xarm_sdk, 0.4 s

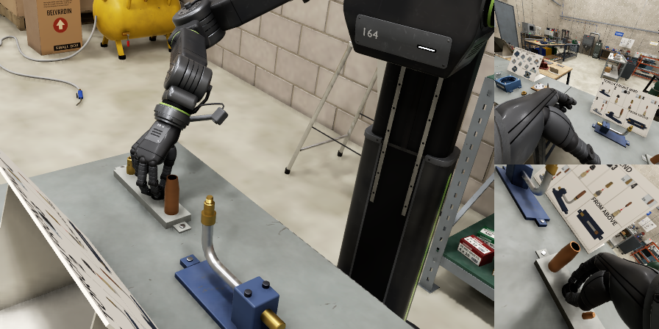R 549 -220 33, 0 0 -100, 99 11 0, 13, tips 12 26 105, 20 50 106, 6 52 106, -8 34 53, -18 33 48. L 399 313 401, 32 -71 -63, -89 -45 6, 81, tips 13 10 103, 18 -89 104, 3 -89 105, -11 -90 102, -24 -88 86. Base. Camera 1141 381 570, -71 -50 -49, -61 79 9
right.set_servo_cartesian([548.7, -219.7, 33.5, -179.9, 0.1, 96.4])
right.set_gripper_position(137)
right.move_thumb(12.2, 25.6, 104.5)
right.move_index(20.2, 50.1, 105.9)
right.move_middle(5.6, 52.3, 105.8)
right.move_ring(-8.5, 33.9, 53.1)
right.move_little(-17.7, 33.4, 48.3)
left.set_servo_cartesian([399.1, 312.6, 401.3, 174.8, -50.6, -59.1])
left.set_gripper_position(850)
left.move_thumb(12.6, 10.3, 103.3)
left.move_index(17.8, -89.0, 104.3)
left.move_middle(3.3, -89.5, 105.3)
left.move_ring(-10.6, -90.1, 102.1)
left.move_little(-23.7, -87.9, 85.8)
base.move(0.0, 0.0, 0.0)

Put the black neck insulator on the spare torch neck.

right.set_servo_cartesian([550.1, -217.6, 91.3, -179.9, 0.1, 96.4])
right.set_gripper_position(0)
right.move_thumb(13.6, 36.3, 101.8)
right.move_index(19.1, 44.4, 104.0)
right.move_middle(5.0, 46.9, 103.2)
right.move_ring(-8.4, 33.9, 50.3)
right.move_little(-17.6, 33.4, 46.3)
left.set_servo_cartesian([399.2, 312.5, 401.2, 174.8, -50.6, -59.1])
base.move(-0.1, -0.1, 0.0)
